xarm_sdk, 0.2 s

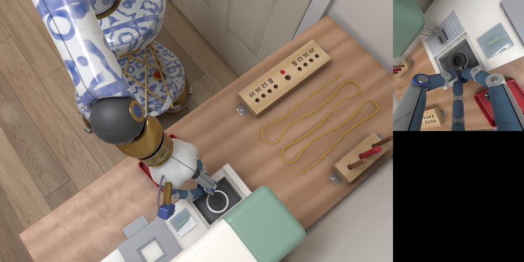R 671 70 110, 42 36 -83, -64 -54 -55, 12, tips 0 -12 146, 13 7 146, -14 7 146. Base. Camera 754 21 747, -29 12 -95, 38 92 0
arm.set_servo_cartesian([671.3, 70.4, 109.8, -146.3, 0.0, -49.8])
arm.set_gripper_position(75)
arm.move_thumb(0.0, -12.4, 145.6)
arm.move_index(13.3, 6.8, 146.2)
arm.move_middle(-13.7, 6.8, 146.4)
base.move(0.0, 0.0, 0.0)

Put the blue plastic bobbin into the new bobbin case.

arm.set_servo_cartesian([695.7, 84.5, 102.6, -145.1, 0.2, -50.0])
arm.set_gripper_position(57)
arm.move_thumb(0.0, -11.9, 145.7)
arm.move_index(10.9, 6.6, 145.7)
arm.move_middle(-11.7, 6.6, 145.7)
base.move(0.2, 0.0, 0.0)
